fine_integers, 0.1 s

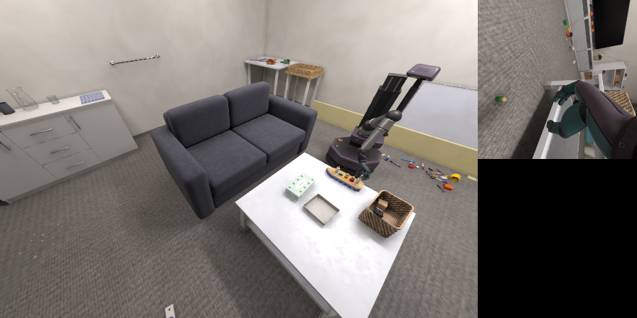R 574 106 333, 55 -14 -82, 24 97 -1, 41, tips 15 19 124, 23 75 126, 6 75 125, -10 40 66, -22 39 60. Base. Camera 2005 -128 1475, -57 -48 -67, -62 78 -3
57443,10637,33298,2980,25204,-1027,4134,1509,1863,12427,2342,7483,12579,646,7509,12518,-1016,4034,6581,-2155,3923,5977,0,0,0

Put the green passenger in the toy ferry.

57055,11387,26109,761,25361,-185,4116,1517,1858,12428,2339,7487,12577,671,7474,12512,-1020,4025,6576,-2145,3939,5950,-3,-2,-1
